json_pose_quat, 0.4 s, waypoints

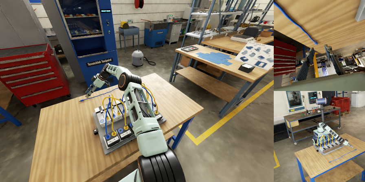R 759 126 87, 15 71 -69, -98 21 0, 44. Base. Head -29 40. Camera -6 93 658, 67 -38 -64, -49 -87 0
{"arm": {"position": [0.759, 0.126, 0.087], "rotation": [0.308, -0.577, 0.714, 0.250], "gripper": 0.044}, "base": [0.000, 0.000, 0.000], "head": [-0.514, 0.699]}

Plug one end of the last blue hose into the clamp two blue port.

{"arm": {"position": [0.785, 0.145, 0.054], "rotation": [0.338, -0.540, 0.731, 0.245]}, "head": [-0.512, 0.698]}
